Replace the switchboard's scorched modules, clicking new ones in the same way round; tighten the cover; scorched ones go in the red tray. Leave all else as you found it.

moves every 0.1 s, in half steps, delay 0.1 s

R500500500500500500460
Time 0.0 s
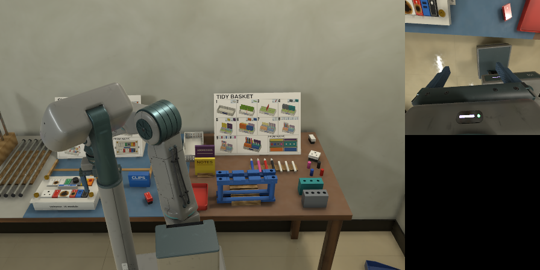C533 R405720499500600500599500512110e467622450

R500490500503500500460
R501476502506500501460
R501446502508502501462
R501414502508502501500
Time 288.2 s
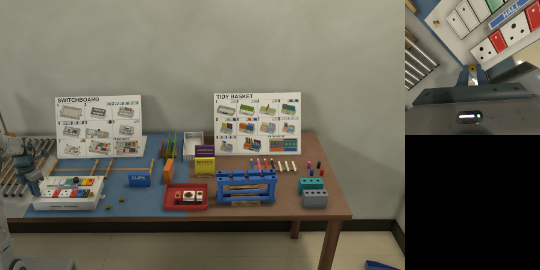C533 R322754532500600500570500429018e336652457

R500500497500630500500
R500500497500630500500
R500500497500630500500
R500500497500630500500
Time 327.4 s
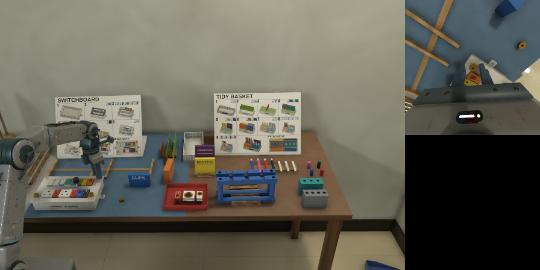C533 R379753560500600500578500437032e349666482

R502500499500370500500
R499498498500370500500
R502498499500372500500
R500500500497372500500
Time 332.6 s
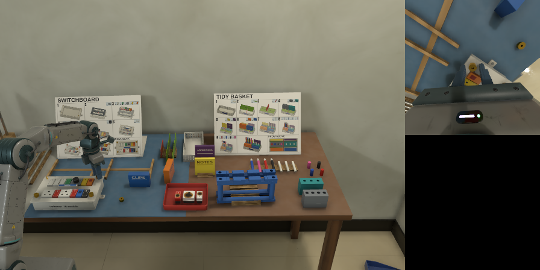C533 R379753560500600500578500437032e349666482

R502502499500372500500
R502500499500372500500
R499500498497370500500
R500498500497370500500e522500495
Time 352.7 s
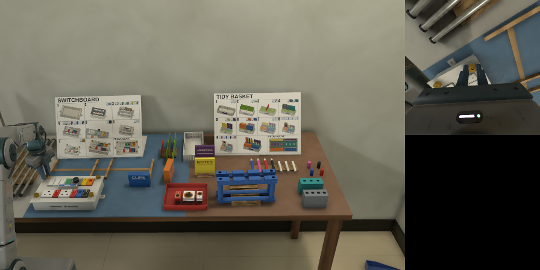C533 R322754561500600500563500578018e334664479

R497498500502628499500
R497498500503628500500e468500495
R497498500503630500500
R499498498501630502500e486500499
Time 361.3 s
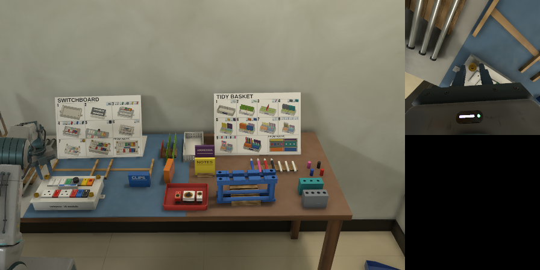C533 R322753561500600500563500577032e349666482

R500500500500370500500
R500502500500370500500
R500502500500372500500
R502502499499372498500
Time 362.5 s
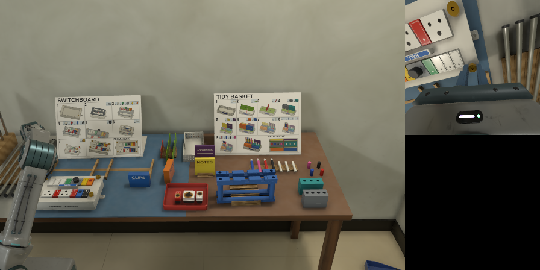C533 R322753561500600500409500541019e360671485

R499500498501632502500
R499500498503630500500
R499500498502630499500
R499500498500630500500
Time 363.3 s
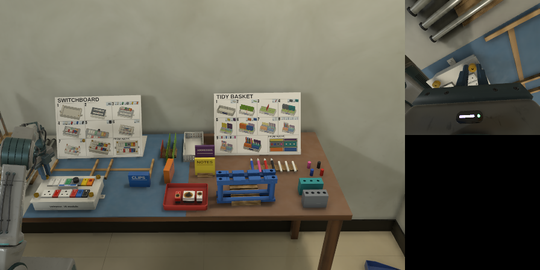C533 R322754561500600500560500580019e347666482

R500498500502630499500
R500498500502630499500e462492492
R500498500500630500500
R499498498503630500500
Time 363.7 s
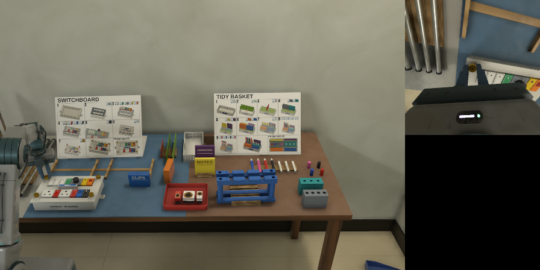C533 R322754561500600500600500503018e341664481

R499498498503628500500
R499498498500628500500
R499498498501630502500
R499498498501630502500
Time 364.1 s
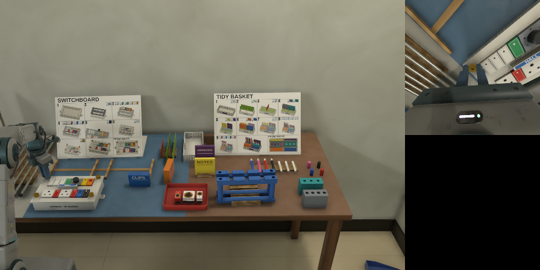C533 R322754561500600500565500424018e335664479

R499498498501630502500
R499498498501622502500
R499498498500580500500
R499498498500534500500
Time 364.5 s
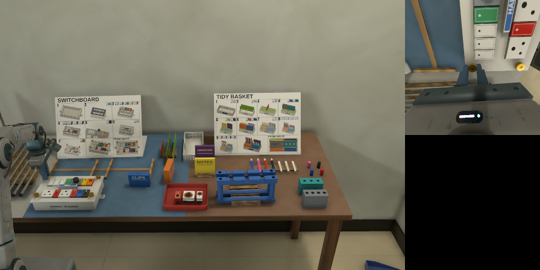C533 R322754561500600500485500401018e331664479

hold
hold
R499496498500448500513
R499494498500398500500e517498499
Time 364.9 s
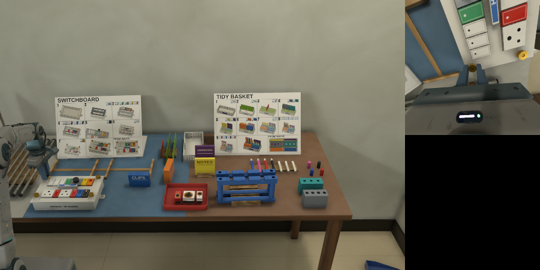C533 R322754561500600500480500402021e331664479

R502494499500372500500
R502498499500370500500
R500498500500370500500
R501500502499370498500
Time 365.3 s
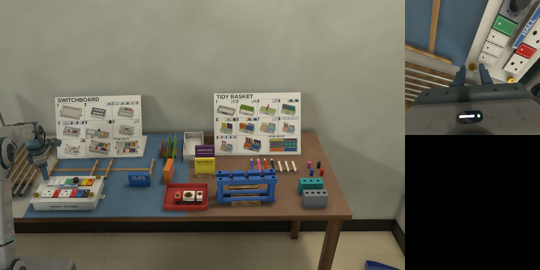C533 R322753561500600500562500421031e336664479

R500500500499370498500
R502500499499370498500
R502500499500372500500
R500500500498372501500
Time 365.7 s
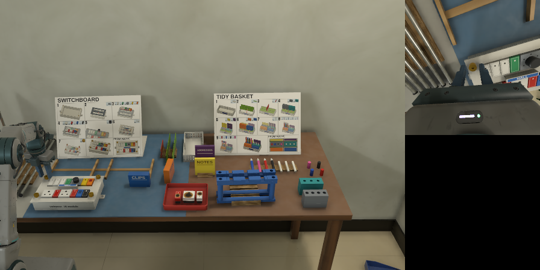C533 R322753561500600500600500499031e342664480

R500500500497370500500
R500500500499370498500
R500500500500370500500e524506504
R502500499500370500500
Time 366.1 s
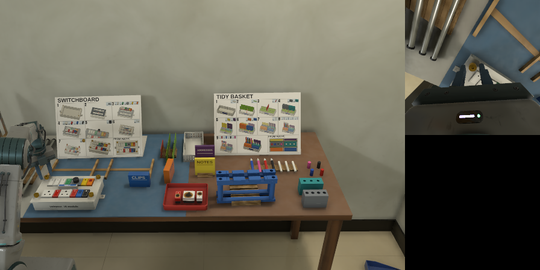C533 R322753561500600500563500577031e348666482

R500500500500370500500
R500502500499370498500
R500502500499372498500
R500502500500372500500
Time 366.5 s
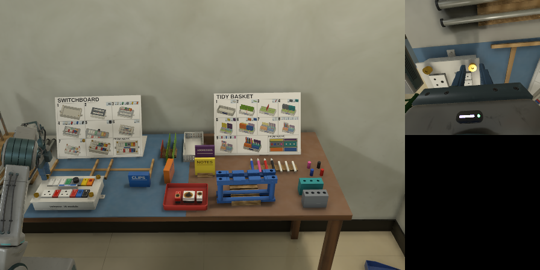C533 R322753561500600500479500598031e354668483

R502504499498370501500
R502504499499370498500
R500504500499370498500
R500500500500388500468
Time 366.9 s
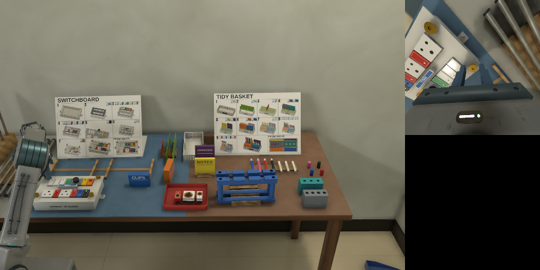C533 R322754561501600500411500545031e361671485

R500500500498470501500
R499500498500562500500
R500500497500618500500
R500500497501630502500
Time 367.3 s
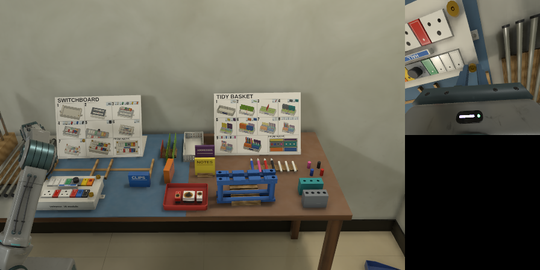C533 R322754561500600500409500541018e360671485

R500500497501632502500
R499500498500632500500
R499498498500630500500
R499498498500630500500
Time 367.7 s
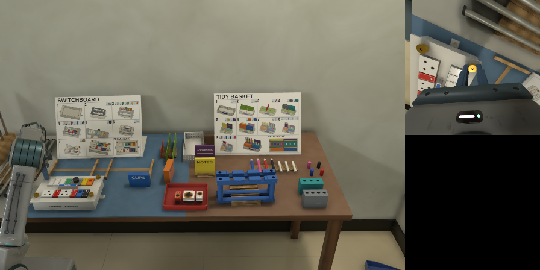C533 R322754561500600500475500597018e354668483

R499498498500630500500
R499498498502630499500
R499498498502630499500
R499498498502630499500
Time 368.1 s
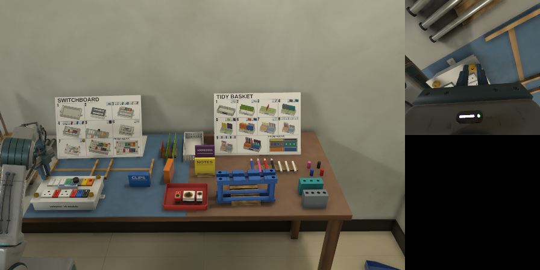C533 R322754561500600500560500580018e347666482

R500498500500630500500e462490492
R500498500501630502500
R500498500501630502500
R500498500500628500500
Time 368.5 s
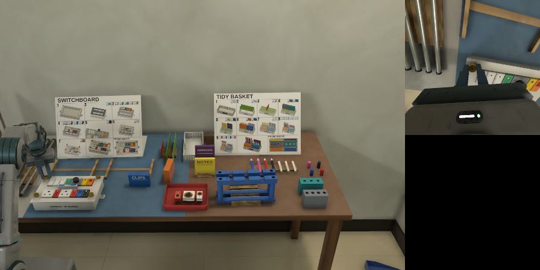C533 R322754561500600500600500503018e340664480

R499498498500628500500
R499498498502630499500
R499498498502630499500
R499498498501630502500
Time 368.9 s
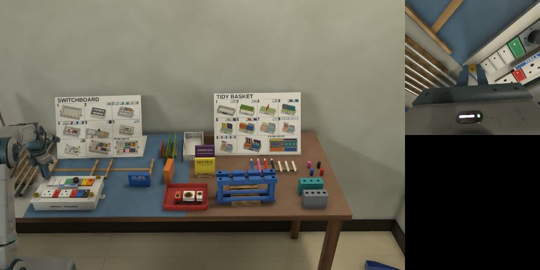C533 R322754561500600500565500424018e335664480

R499498498501630502500
R499498498501622502500
R499498498500580500500
hold
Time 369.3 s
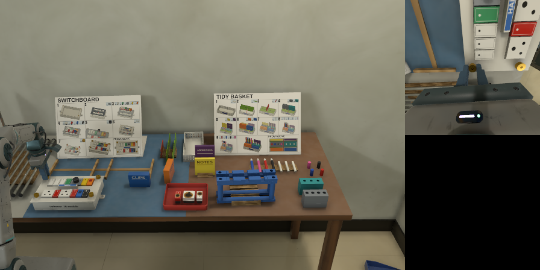C533 R322754561500600500485500401018e331664479

hold
R499498498500500500500
hold
hold
R499496498500450500514
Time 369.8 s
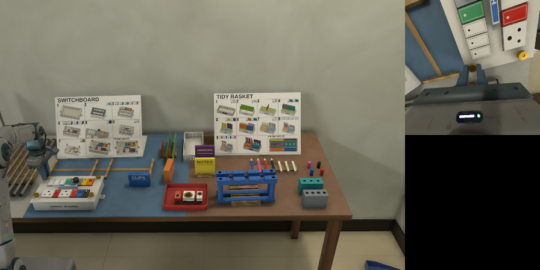C533 R322754561500600500479500402018e330664479

R499494498500400500500
R500492497500370500500
R503496500500368500500e523500500
R503498500500370500500
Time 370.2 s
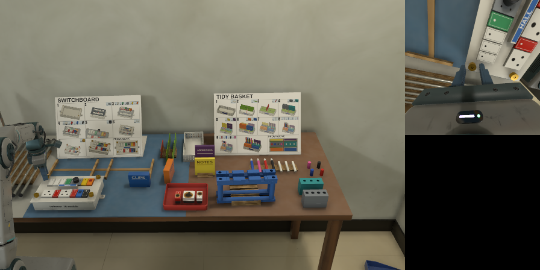C533 R322753561500600500553500415032e335663479

R500500500499370498500
R500500500499370498500
R500500500500370500500
R500500500500372500500
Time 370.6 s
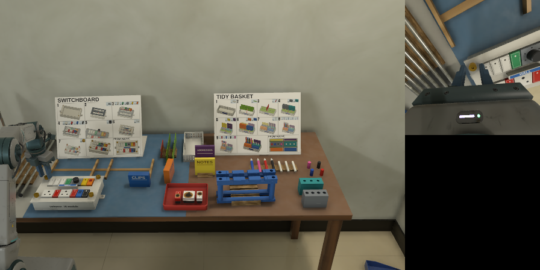C533 R322753561500600500599500488032e340664480

R502500499500372500500
R500502500499370498500
R502500499499370498500
R500500500499370498500
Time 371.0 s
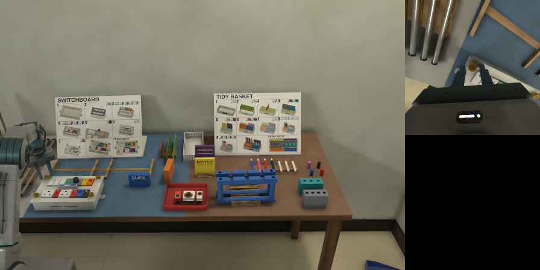C533 R322753561500600500572500570032e346665481

R500500500500370500500
R500500500498370501500
R502500499497372500500
R500502500499372498500
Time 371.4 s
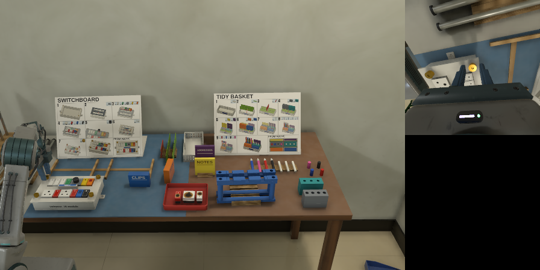C533 R322753561500600500490500600032e353667483

R500504500500370500500
R500504500500370500500e529512507
R502504499500370500500
R499502498499370498500
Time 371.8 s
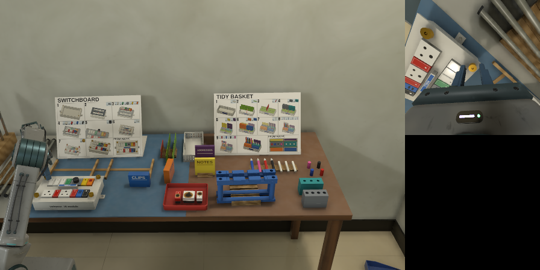C533 R322754561500600500416500555032e359670485

R500500500499388498468
R500500500500470500500
R500500500501562502500
R502500499501618502500
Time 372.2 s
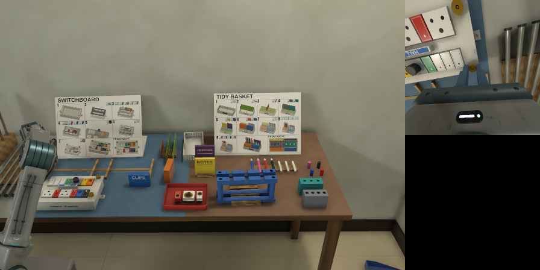C533 R322754561500600500405500530018e361671486

R500500497500632500500
R499500498500632500500
R499500498500630500500
R499500498501630502500
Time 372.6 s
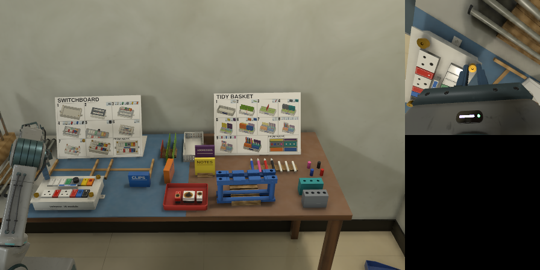C533 R322754561500600500465500594018e355668484

R499500498503630500500
R499498498502630499500
R499498498500628500500
R499498498500628500500
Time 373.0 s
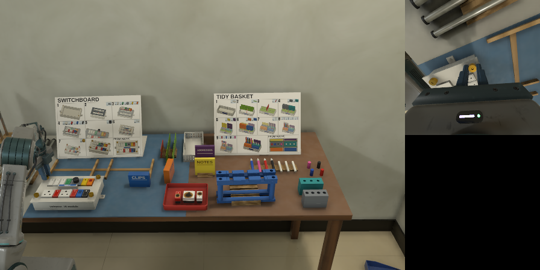C533 R322754561500600500551500586018e348666482

R499498498501630502500
R499498498500630500500
R499498498502630499500
R499498498500630500500e464494493
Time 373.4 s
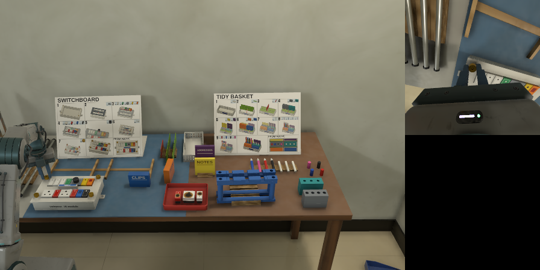C533 R322754561500600500599500514018e343665481

R499498498500630500500
R499498498500630500500
R499498498500628500500
R499498498500628500500
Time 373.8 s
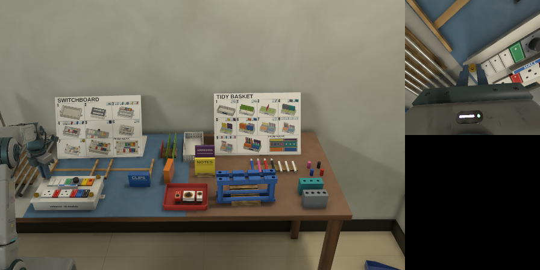C533 R322754561500600500573500432018e336664480

R499498498500630500500
R499498498503630500500
R499498498503622500500
R499498498500580500500
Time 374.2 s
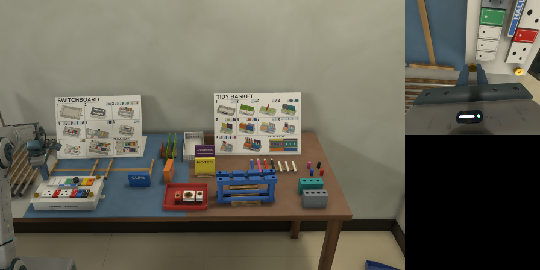C533 R322754561500600500494500400018e331664479

R499498498500534500500
hold
hold
R499496498500456500514
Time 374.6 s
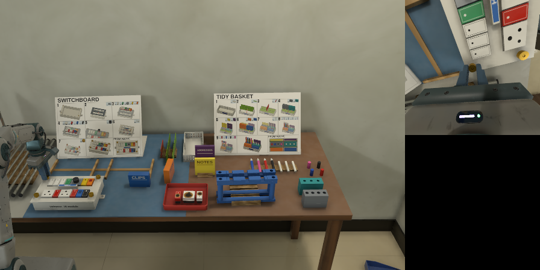C533 R322754561500600500479500402018e330664479

R499494498500412500500
R502494499500386500500
R502496499499386498500e520500502
R500498500499386498500
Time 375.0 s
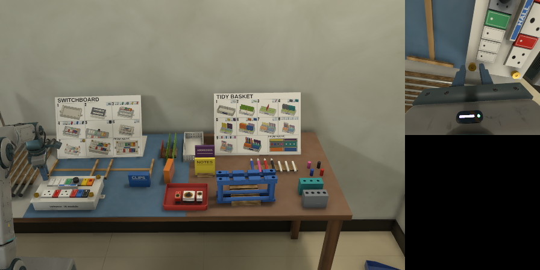C533 R322753561500600500544500410032e334663479

R500500500499386498500
R503500500500386500500
R502500499500386500500
R500498500500386500500
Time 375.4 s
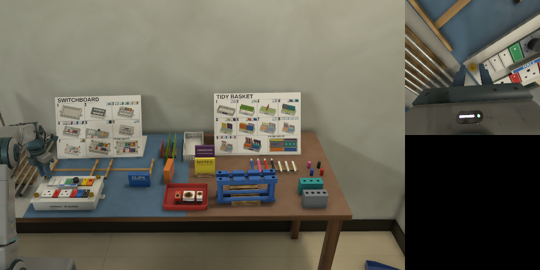C533 R322753561500600501595500468032e339664480

R500500500499386498500
R500502500499388498500
R500504500499388498500
R502504499497386500500
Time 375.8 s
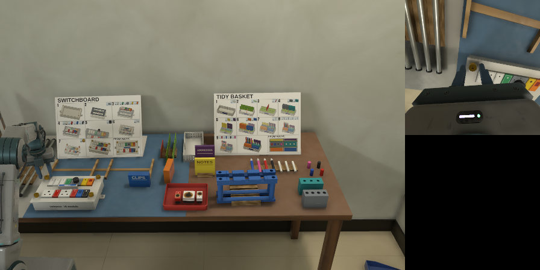C533 R322753561500600501590499544032e344665481

R500504500497386500500e521506506
R500502500500386500500
R500500500500402500468
R502500499500478500500
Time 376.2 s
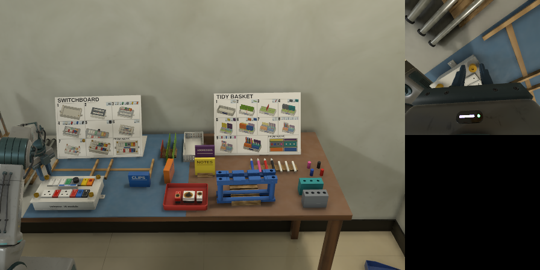C533 R322754561500600500535500594030e349666482

R500500500500562500500
R499500498500612500500
R499500498501622502500
R499500498501622502500
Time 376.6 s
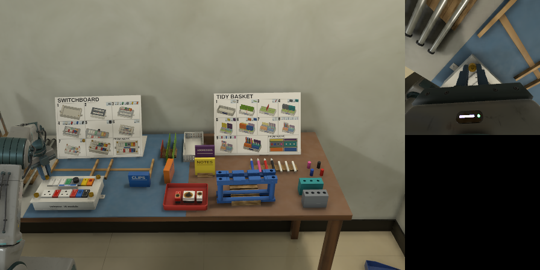C533 R322754561500600500580500560018e345665481

R500500500501624502500
R500500500500624500500
R500500500500626500500
R500500500500626500500
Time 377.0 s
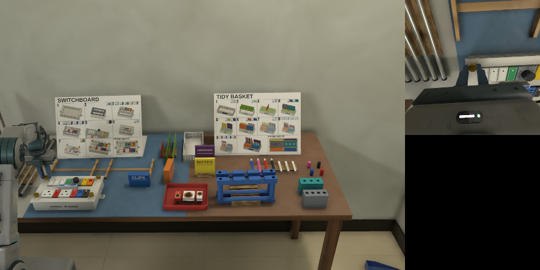C533 R322754561500600500598500480019e340664480

R500500500501624502500
R500500500503624500500
R500500500502626499500e465500495
R499500498500626500500
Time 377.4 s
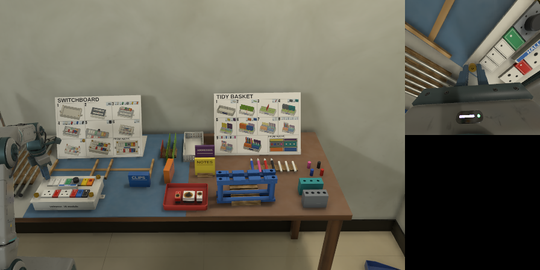C533 R322754561500600500550500414019e334664479

R499500498500618500500
R500500500501578502500
R502500499500534500500
hold
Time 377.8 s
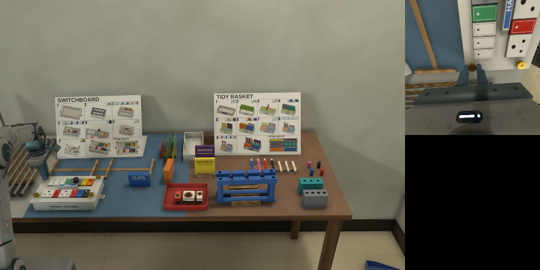C533 R322754561500600500498500400018e331664479

hold
R502500499500546500500
R502500499500580500500
R500500497500570500500
